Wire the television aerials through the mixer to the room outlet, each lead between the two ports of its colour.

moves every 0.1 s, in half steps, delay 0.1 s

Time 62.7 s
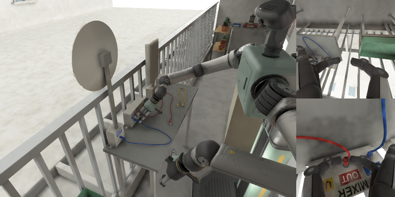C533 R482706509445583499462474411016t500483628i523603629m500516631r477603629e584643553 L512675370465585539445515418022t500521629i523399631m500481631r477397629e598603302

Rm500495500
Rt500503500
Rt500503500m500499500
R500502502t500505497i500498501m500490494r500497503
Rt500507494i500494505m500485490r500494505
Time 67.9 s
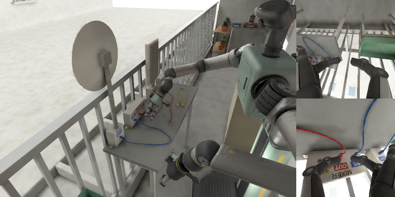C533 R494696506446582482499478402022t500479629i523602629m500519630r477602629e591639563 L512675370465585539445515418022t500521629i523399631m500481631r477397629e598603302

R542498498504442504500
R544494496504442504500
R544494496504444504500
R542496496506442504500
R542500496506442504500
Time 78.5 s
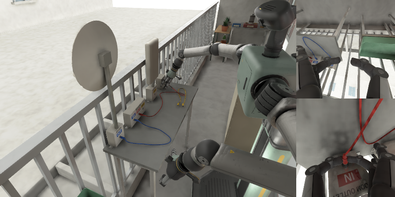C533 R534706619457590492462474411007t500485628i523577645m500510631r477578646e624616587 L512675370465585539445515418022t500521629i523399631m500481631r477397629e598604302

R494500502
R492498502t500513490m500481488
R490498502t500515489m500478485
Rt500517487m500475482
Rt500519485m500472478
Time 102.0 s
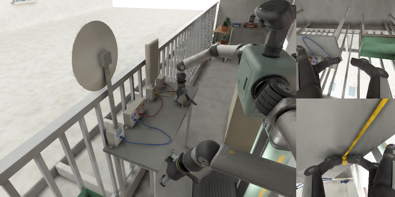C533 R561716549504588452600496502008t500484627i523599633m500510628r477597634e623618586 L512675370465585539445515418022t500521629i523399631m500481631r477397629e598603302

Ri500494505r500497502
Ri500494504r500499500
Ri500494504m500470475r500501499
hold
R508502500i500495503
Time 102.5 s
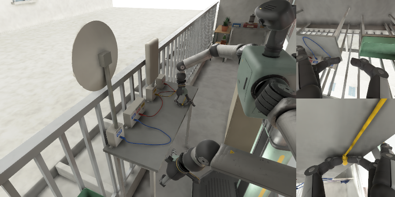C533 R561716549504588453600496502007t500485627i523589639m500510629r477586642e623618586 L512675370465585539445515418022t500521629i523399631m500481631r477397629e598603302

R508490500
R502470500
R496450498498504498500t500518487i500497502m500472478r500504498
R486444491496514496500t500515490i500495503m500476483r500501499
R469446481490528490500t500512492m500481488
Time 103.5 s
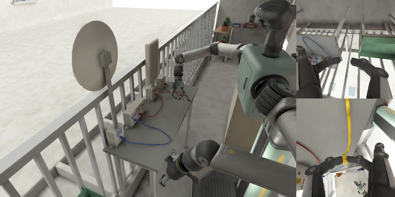C533 R548696543495581442592481466007t500485628i523581645m500510630r477583643e622615587 L512675370465585539445515418022t500521629i523399631m500481631r477397629e598603302

R442484469483552483500t500519486m500472477r500497501
R440490469483552483500t500521483m500469473r500496501
R442498467481554485500r500497501
R442504467481554485500t500523483m500467473r500498501
R444508469483552485500
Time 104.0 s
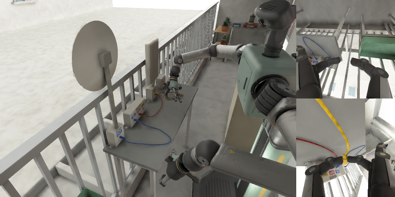C533 R531691533477573435562460432007t500486628i523585643m500510630r477578645e620619585 L512675370465585539445515418022t500521629i523399631m500481631r477397629e598603302

R442514467483552485500
R444520467483552485500
R444528465483552485500t500522482m500467471
R442534465483554483500
R442538467483552485500
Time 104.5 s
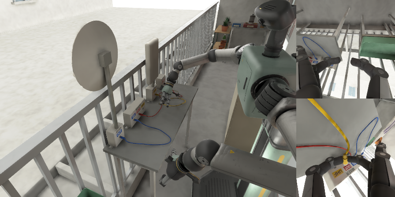C533 R515695525457568440518442421006t500486629i523585643m500510631r477577645e617628582 L512675370465585539445515418022t500521629i523399631m500481631r477397629e598603302

R447540470483548487500
R449536480487542489500
R452528494490532490500e469524477
R458516504494520494500
R465510512498512496500t500521483m500468473
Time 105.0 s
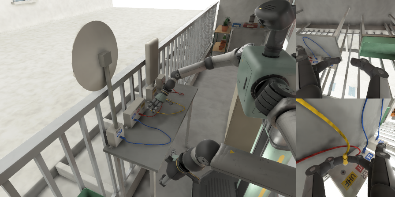C533 R499704519443567451478431431006t500486629i523585643m500510631r477577645e610638574 L512675370465585539445515418022t500521629i523399631m500481631r477397629e598603302

R473504511498506498500t500519486i500502499m500472479r500497501
R482502511500502500500t500516489i500500499m500476484r500494502
R488500507t500512491m500481488
Rt500512492i500501499m500483490r500499500
Ri500496502r500503499
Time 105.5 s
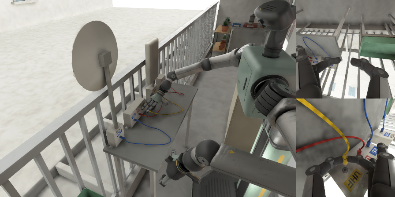C533 R492706521442567454473431433007t500486629i523584643m500510631r477573647e605639572 L512675370465585539445515418022t500521629i523399631m500481631r477397629e598604302

hold
hold
Rr500502499
Ri500510494r500509496
Ri500519487r500520489
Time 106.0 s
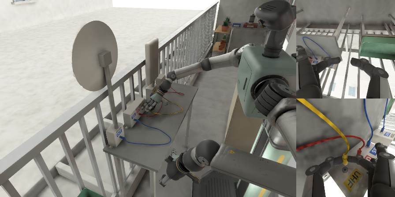C533 R492706521442567454473431433007t500486629i523581644m500510631r477576646e605639572 L512675370465585539445515418022t500521629i523399631m500481631r477397629e598604302

Ri500519486r500522486
Ri500515488r500520486
hold
Ri500504497
hold
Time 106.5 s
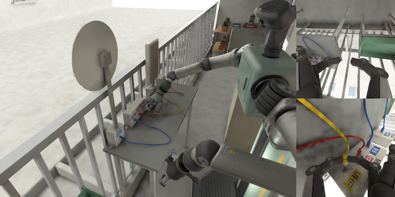C533 R492706521442567454473431433007t500486629i523603629m500510631r477603629e605639572 L512675370465585539445515418022t500521629i523399631m500481631r477397629e598604302

hold
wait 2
R500500506
R498498510498500498500
R495496512
R492496510500498498500
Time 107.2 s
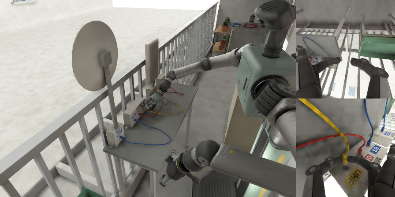C533 R492705523442567453473430434007t500486629i523603628m500510631r477604628e605639572 L512675370465585539445515418022t500521629i523399631m500481631r477397629e598604302

R492500508
R494500504
hold
R500500500
hold
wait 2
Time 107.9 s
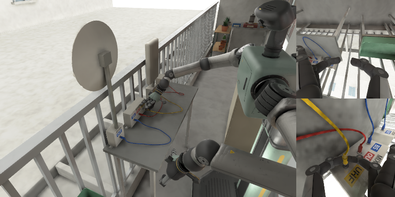C533 R490705524443568453473431433007t500486629i523603628m500510631r477604628e602638571 L512675370465585539445515418022t500521629i523399631m500481631r477397629e598604302

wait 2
R500500502
R498500502
R496500502
R496500502
R496500504
R496500504
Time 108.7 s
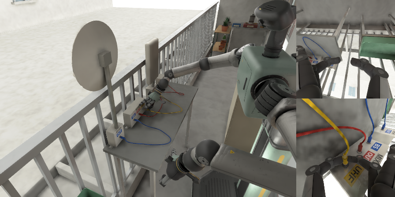C533 R489705524443568453473431433007t500486629i523603628m500510631r477604628e602638571 L512675370465585539445515418022t500521629i523399631m500481631r477397629e598604302

R496500504
R494500504
R492498506
R492498506
hold
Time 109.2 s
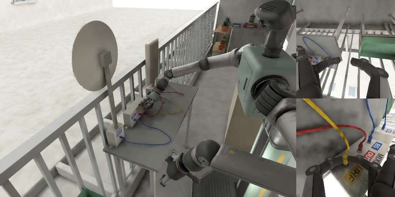C533 R488705525444568453473431433007t500486629i523603628m500510631r477604628e601638570 L512675370465585539445515418022t500521629i523399631m500481631r477397629e598604302

hold
R490498506
R488498507
R486498509
R484498509
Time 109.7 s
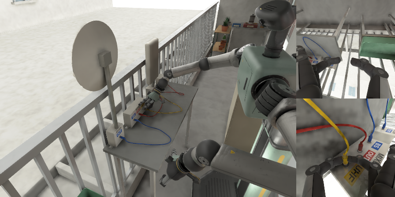C533 R488705525444568453473431433007t500486629i523603628m500510631r477604628e600638570 L512675370465585539445515418022t500521629i523399631m500481631r477397629e598604302

R482498511
R480496511
hold
hold
hold
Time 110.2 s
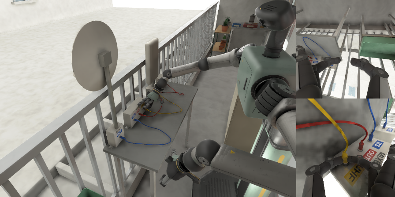C533 R486705526444568453472431433007t500486628i523603628m500510631r477604628e599638569 L512675370465585539445515418022t500521629i523399631m500481631r477397629e598604302

R494498504t500509495m500487493
R498500502t500503498m500495498
R500502502t500499500m500500501
R502502500m500501500
R504502500t500499500
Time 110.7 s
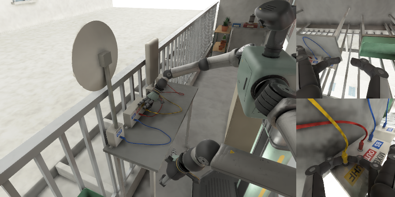C533 R486705526443568453473431433009t500485629i523603628m500511632r477604628e599638569 L512675370465585539445515418022t500521629i523399631m500481631r477397629e598604302

R506502500504502500500t500499500m500501499
R512502495534506496500t500497500m500503500
R516502489566512493500t500493500m500508499
R515500487572514493500t500495500r500499501
R514500491560512493500t500498500i500499501m500504499
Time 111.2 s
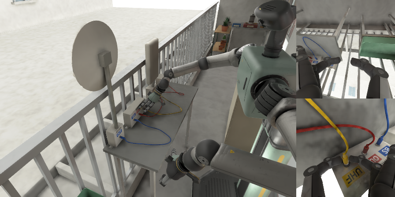C533 R489706525444580480466455417018t500481629i523603628m500516631r477604628e598636570 L512675370465585539445515418022t500521629i523399631m500481631r477397629e598604302

R508500498536506496500
Rm500499500
hold
hold
hold
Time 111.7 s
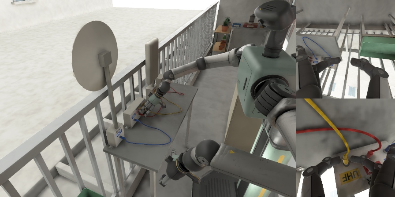C533 R490706525445583500462475411021t500480628i523603629m500518631r477603629e593636566 L512675370465585539445515418022t500521629i523399631m500481631r477397629e598604302

R500510500t500501501m500498500
R500516502t500505501m500495500
R502514502m500495500
Rt500505500m500495500
Rt500504500m500495500
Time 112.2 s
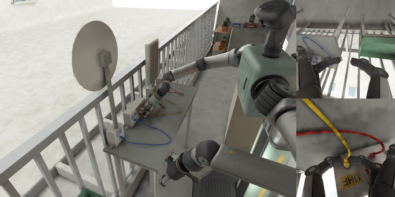C533 R490708525445583499462474411013t500483629i523603629m500514631r477603629e593636566 L512675370465585539445515418022t500521629i523399631m500481631r477397629e598604302

Rt500504500
Rm500500499
Rt500503497i500499501m500492495r500499501
Rt500510492i500495504m500480487r500496503
Rt500516487i500494505m500472478r500493506
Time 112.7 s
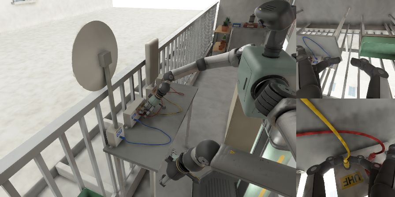C533 R490708525445583500462474411008t500487630i523602629m500512631r477603629e593636566 L512675370465585539445515418022t500521629i523399631m500481631r477397629e598604302

Rt500515489i500494505m500475482r500494505
R500500502500502500500t500513492i500494505m500481487r500494505
Rt500508497i500494505m500487492r500494505
Rt500506499i500493505m500491496r500493505
Rt500503500i500493505m500494498
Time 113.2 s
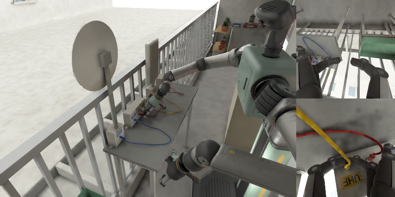C533 R490708525445584500462475411000t500491626i523594636m500503627r477594637e593637566 L512675370465585539445515418022t500521629i523399631m500481631r477397629e598604302

Rt500502500i500500499m500496499r500503498
Ri500512490r500508494
hold
Rt500503499r500509493
Rr500508493
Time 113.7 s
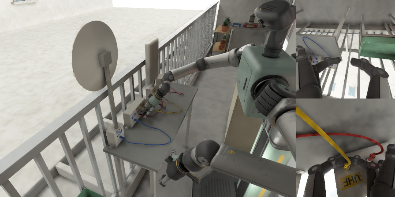C533 R490708525445584500461475411000t500491627i523601630m500504629r477593637e593637566 L512675370465585539445515418022t500521629i523399631m500481631r477397629e598604302

Rr500508493
Rr500507494
Rm500495497
hold
hold
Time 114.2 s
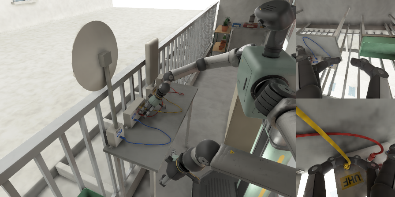C533 R490708525445584500461475411000t500491628i523603628m500504629r477602630e593637566 L512675370465585539445515418022t500521629i523399631m500481631r477397629e598604302

R498492500
R498488500
R496490502
R494494504
R492496504
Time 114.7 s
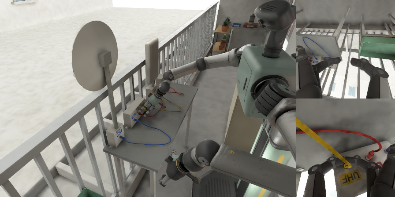C533 R489706525445584500461475411000t500491628i523603628m500504629r477604628e592636566 L512675370465585539445515418022t500521629i523399631m500481631r477397629e598604302

R492500504e492490498
R494502504
R494500504
R496500504
R496500504
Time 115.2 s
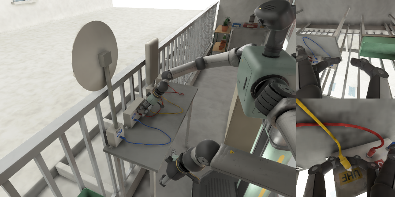C533 R487706526445584500461475411000t500491628i523603628m500504629r477604628e591634565 L512675370465585539445515418022t500521629i523399631m500481631r477397629e598603302

R496500502r500502498
hold
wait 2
R500500500
R502500498
R504502498
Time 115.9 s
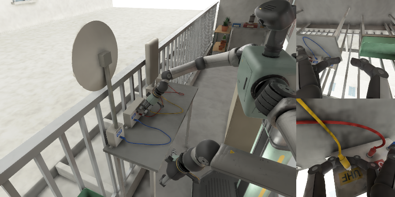C533 R486706527445583500462475411000t500491628i523603628m500504629r477605627e590634565 L512675370465585539445515418022t500521629i523399631m500481631r477397629e598603302

hold
hold
hold
R510502504
R518502507
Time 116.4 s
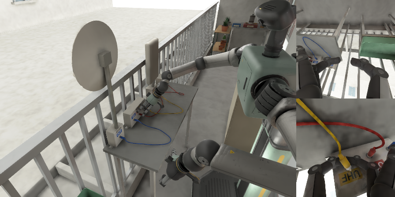C533 R487706526445583500462474411000t500491628i523603628m500504629r477605626e590635565 L512675370465585539445515418022t500521629i523399631m500481631r477397629e598603302

R527504513502500500500
R531504517504500498500r500499500
R533504516r500499501
R533504516r500499501
R531506517502502500500
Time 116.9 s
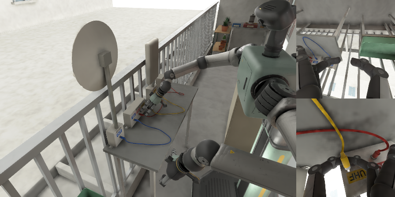C533 R493707530446584501461476411000t500491628i523603628m500504629r477603629e595634569 L512675370465585539445515418022t500521629i523399631m500481631r477397629e598603302

R531506517504502498500
R527508513506500496500
R525512515510500496500
R519514511510502496500
R512514507510502496500
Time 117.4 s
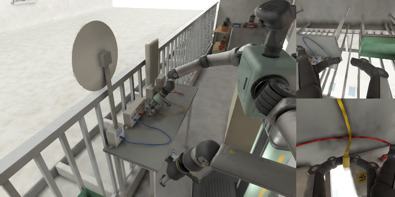C533 R500709534448585506460482410000t500491628i523603628m500504629r477603629e600634572 L512675370465585539445515418022t500521629i523399631m500481631r477397629e598603302

R510512506512502495500
R510512508512502495500
R510516508510502496500
R508518506508502496500
R506518504506502496500
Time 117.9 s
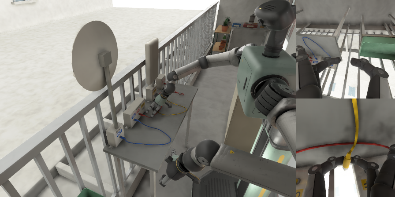C533 R503712536452586515458492410000t500491628i523603628m500504629r477603629e598635570 L512675370465585539445515418022t500521629i523399631m500481631r477397629e598603302

R504516502
R504512500
R502506500
Ri500499501
Ri500498502
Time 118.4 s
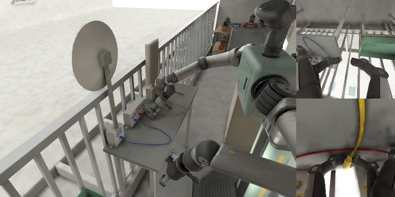C533 R504715537453587517457495410000t500491628i523604627m500504629r477603629e597636569 L512675370465585539445515418022t500521629i523399631m500481631r477397629e598603302

Rt500498501m500505502r500499500
Rt500495501m500509502
R502502500t500492501i500497503m500511501
Rt500488502m500512500
Rt500485501i500498502m500511500r500502498
